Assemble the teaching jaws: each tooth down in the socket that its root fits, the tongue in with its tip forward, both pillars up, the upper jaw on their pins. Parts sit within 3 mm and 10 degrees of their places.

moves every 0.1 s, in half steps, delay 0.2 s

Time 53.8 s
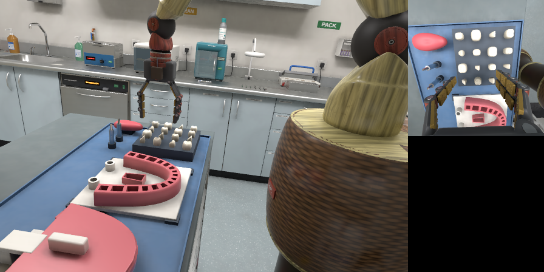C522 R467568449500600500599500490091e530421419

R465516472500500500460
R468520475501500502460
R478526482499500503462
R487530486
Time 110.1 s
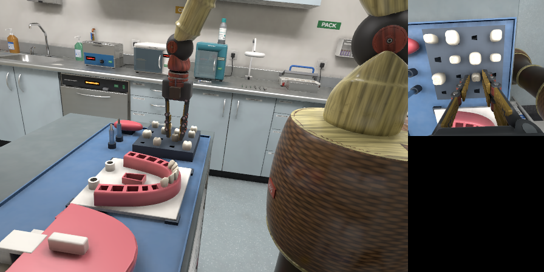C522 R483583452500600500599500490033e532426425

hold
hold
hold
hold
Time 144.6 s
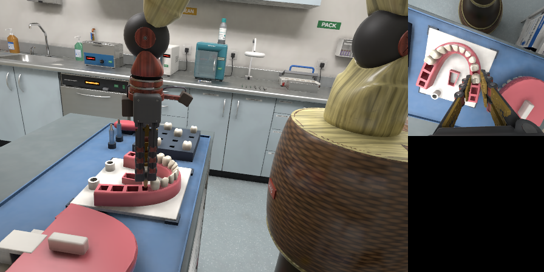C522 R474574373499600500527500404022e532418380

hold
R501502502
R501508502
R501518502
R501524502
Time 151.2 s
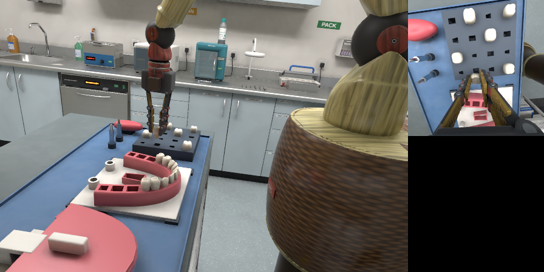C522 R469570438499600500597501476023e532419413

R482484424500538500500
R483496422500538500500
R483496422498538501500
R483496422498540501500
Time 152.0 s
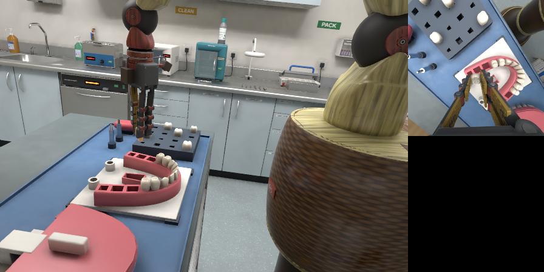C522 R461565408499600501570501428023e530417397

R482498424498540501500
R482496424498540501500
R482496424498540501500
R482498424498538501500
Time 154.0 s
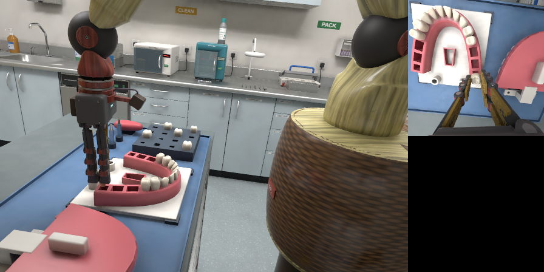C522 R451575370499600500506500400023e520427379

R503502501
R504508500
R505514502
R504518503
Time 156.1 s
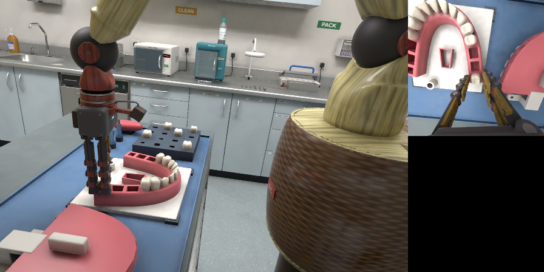C522 R451582370499600500506500400034e517431378

R516436525500482500500
R534454548500468500504
R542472566500460500500
R545484572500460500500
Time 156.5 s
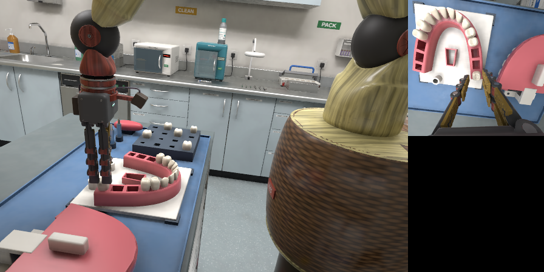C522 R453573373499600500514500401034e523423381

R546494574499460498500
R546496574501460497500
R546496574502458499500
R547496573502458499500
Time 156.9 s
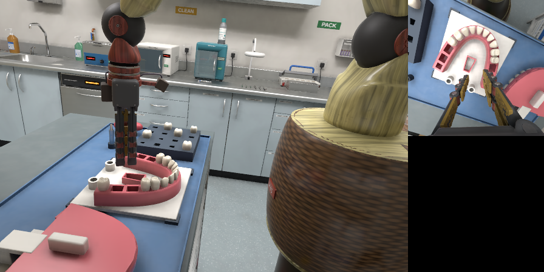C522 R462570387499600499541500409038e529419389

R547498573500460500500
R547498573500460500500
R546496574502458499500
R547498573502458499500
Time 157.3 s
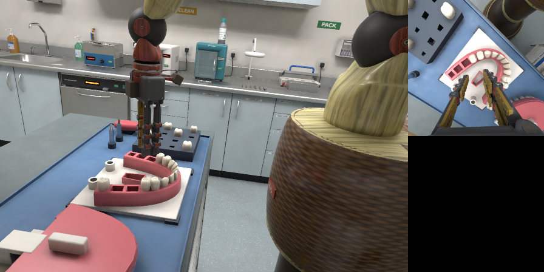C522 R471570402499600499565500424038e534416397

R547498573502460499500
R547498573502460499500
R547496573502458499500
R547498573503458501500
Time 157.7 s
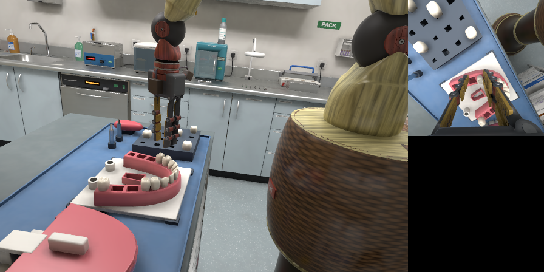C522 R480570415499600499583500444038e537415402

R545504572503460501500
R543512568502460499500
R534526553502464499500
R525534535502472499500
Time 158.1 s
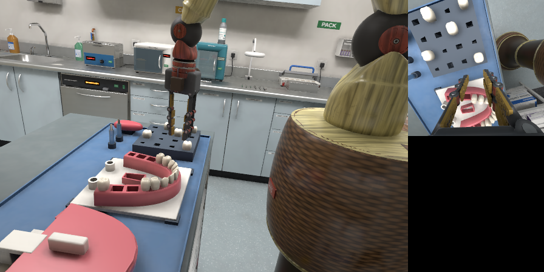C522 R490571432499600500596501473038e542414412

R514526516502484499500
R505508506
hold
hold
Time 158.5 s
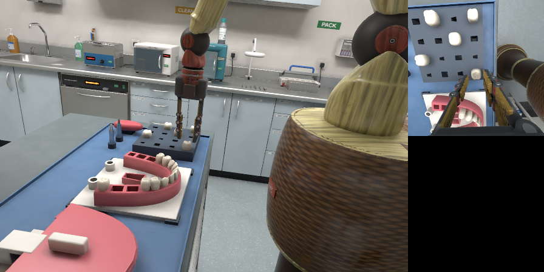C522 R494577438499600500599501490038e541417416

hold
hold
R501498497
R500498496
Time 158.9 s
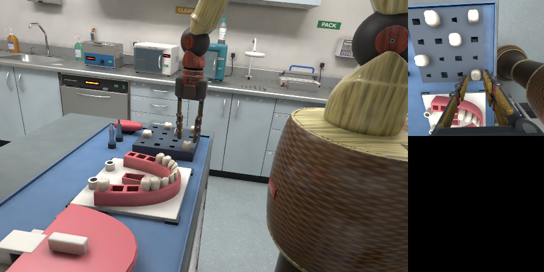C522 R494577438499600500599501490038e541417416

hold
hold
hold
R504510498
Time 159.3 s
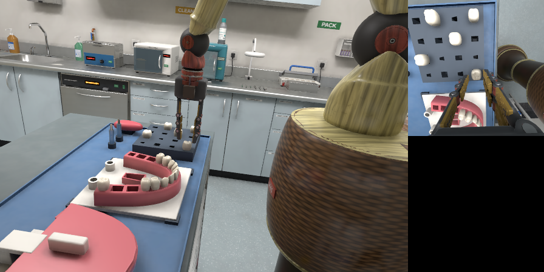C522 R494577438500600500599500490038e540417416

R504522500
R504530498
R502528499500500500462
R502520499
R502512499
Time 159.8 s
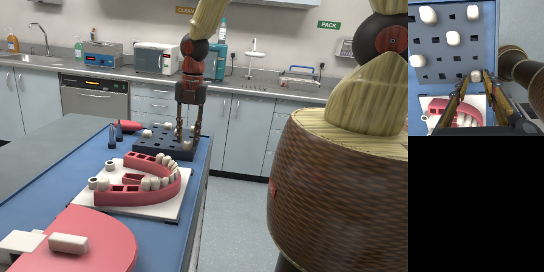C522 R494581438500600500599500490038e538420417

hold
hold
hold
hold
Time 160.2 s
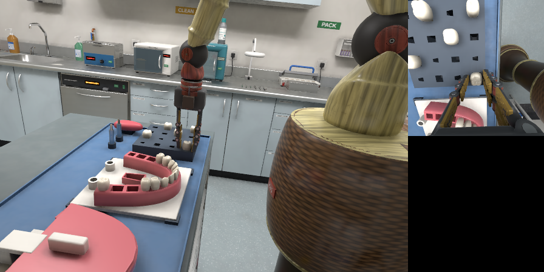C522 R494585438500600500599500490036e536422418

hold
hold
R504472498
R504446498500502500500
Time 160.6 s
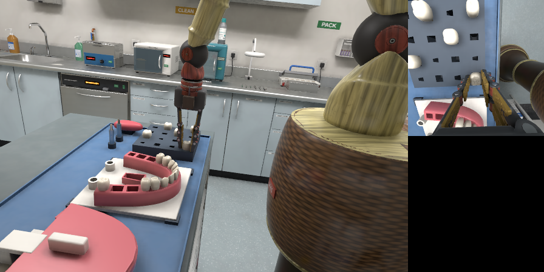C522 R494585438500600500599500490028e536422418

R499422494501512502500
R496420486500526500500
R485428467500534500500
R474444450499538498500
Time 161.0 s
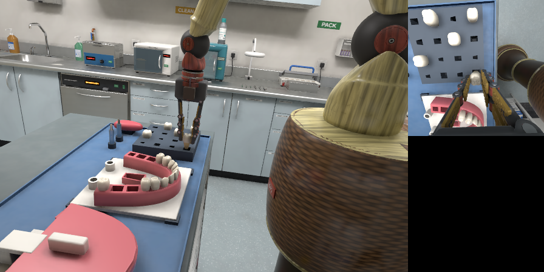C522 R494574437499600501599501484027e544413414

R467466434499538498500
R462482427497538499500
R464494424498540501500
R464496424498540501500
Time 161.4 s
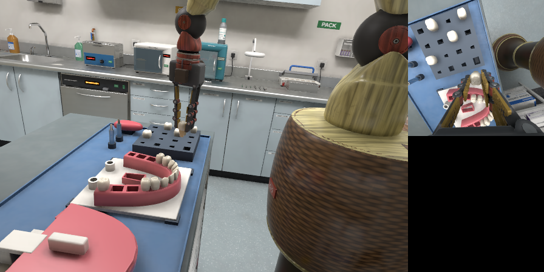C522 R488564427500600501591501459027e545410406

R464496424498540501500
R462496425498538501500
R462498425498538501500
R462498425498538501500
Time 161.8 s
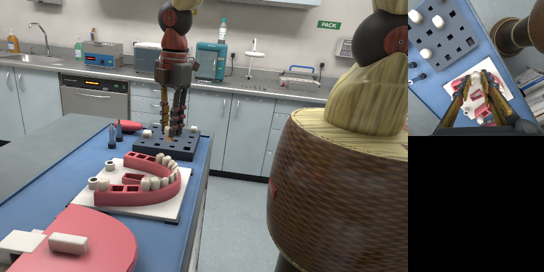C522 R481564414500600501578500438027e542410400

R461498426498540501500
R462498425498540501500
R462498425499540503500
R462498425499538503500
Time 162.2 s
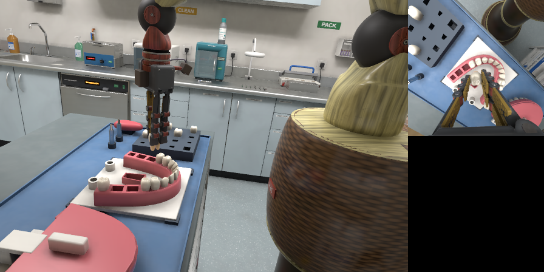C522 R472564396500600501555501417027e536413391

R462498425498538501500
R462502427498538501500
R466516432498540501500
R470530441498538501500
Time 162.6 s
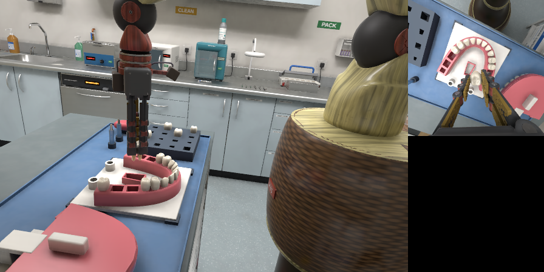C522 R464564380500600501530501405027e532416384

R483542464498526501500
R495546489
R504532503
R503510505499500503500
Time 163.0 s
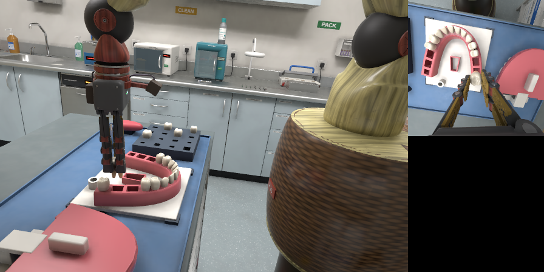C522 R458571370500600501509501400027e525422379

hold
hold
hold
hold
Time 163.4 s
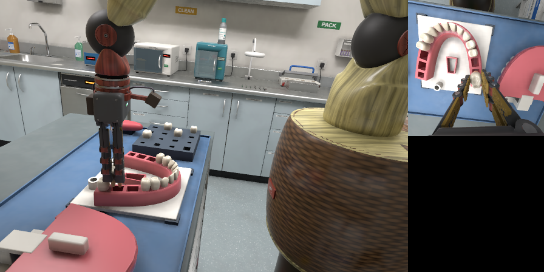C522 R459574370499600500508500400027e524423379

hold
R503496505
hold
hold
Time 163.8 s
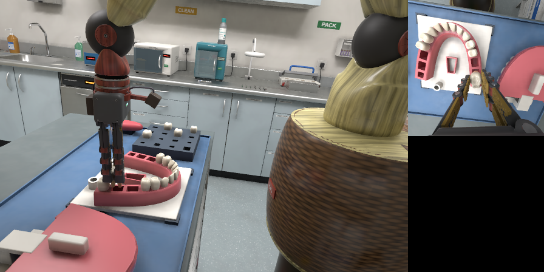C522 R458574370499600500509501400027e524423379

hold
R503502501
R503510501
R503518501
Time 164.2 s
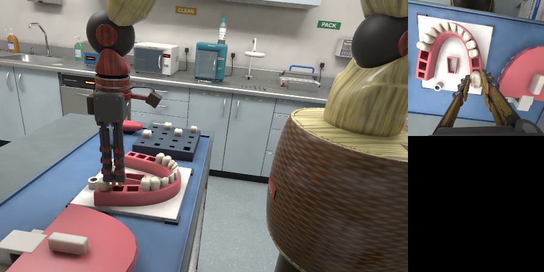C522 R459574371499600500509501400027e524423379

R501524502
R501524502
R504522503498500501511
R504512503
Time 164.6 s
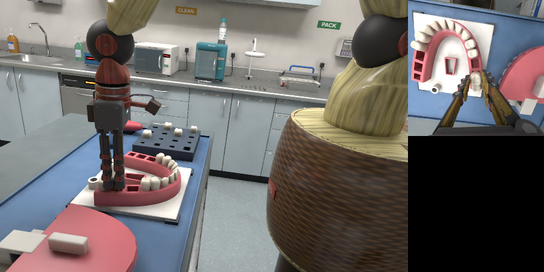C522 R458579371500600500509501400027e521427379

R504506503
hold
hold
hold
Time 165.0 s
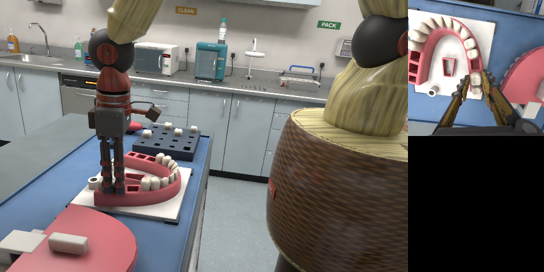C522 R459582371499600500508500400038e520428379

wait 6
R503496501
hold
hold
hold
R504470503
R503446507500498500500
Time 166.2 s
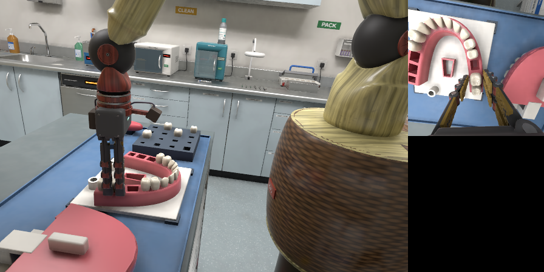C522 R459582370499600500509500400039e520428379

R499438531500484500500
R501452559500470500500
R501470581500462500500
R500484589500460500500
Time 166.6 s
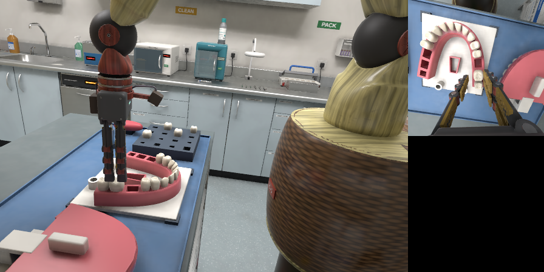C522 R459572376499600500519500402039e525422382

R500494590502458499500
R500496589502458499500
R502498590502460499500
R502498590500460500500
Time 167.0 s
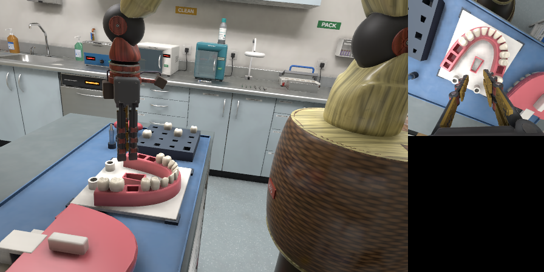C522 R459570394499600500546500411039e526420392

R500498590500460500500
R500496590503460501500
R500496590503460501500
R502496590503460501500
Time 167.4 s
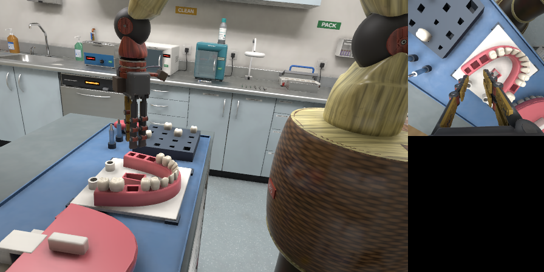C522 R458570412500600499569500428039e526421401

R502498590502460499500
R501498588502460499500
R500498589501460502500
R500498589501460502500
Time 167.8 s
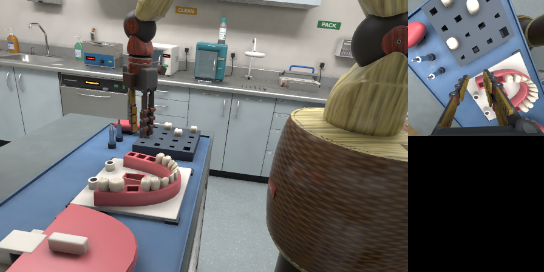C522 R459570429500600499585500447039e526423408

R501504588503460501500
R502510583503460501500
R501526564503466501500
R500532542501474502500
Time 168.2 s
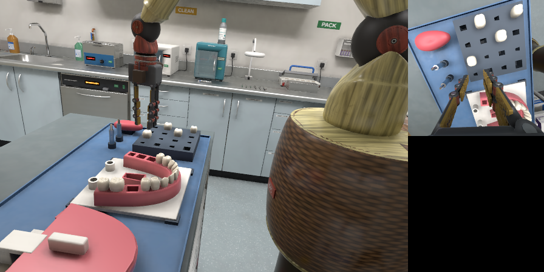C522 R458572449500600500597500477039e525427420

R502524519502484499500
hold
R501496497
hold
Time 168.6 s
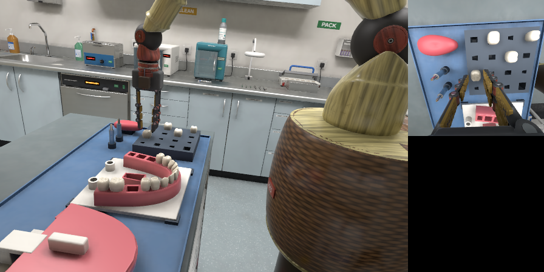C522 R458577455500600500600500490039e523431424

hold
hold
R501496497
R500496496
